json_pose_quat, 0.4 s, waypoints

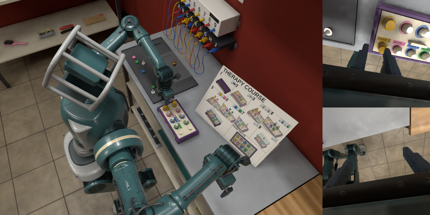R 321 -453 1048, 0 0 -100, 0 -100 0, 110. L 374 47 889, 0 0 -100, 2 -100 0, 33. Base. Camera 20 -622 1937, 25 50 -83, 89 -45 0
{"right": {"position": [0.321, -0.453, 1.048], "rotation": [0.000, -1.000, 0.000, 0.000], "gripper": 0.110}, "left": {"position": [0.374, 0.047, 0.889], "rotation": [0.000, 1.000, 0.008, 0.000], "gripper": 0.033}, "base": [0.000, 0.000, 0.000]}

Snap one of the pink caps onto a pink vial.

{"right": {"position": [0.321, -0.452, 1.048]}, "left": {"position": [0.427, 0.203, 0.898], "rotation": [0.000, 1.000, 0.010, 0.000]}}
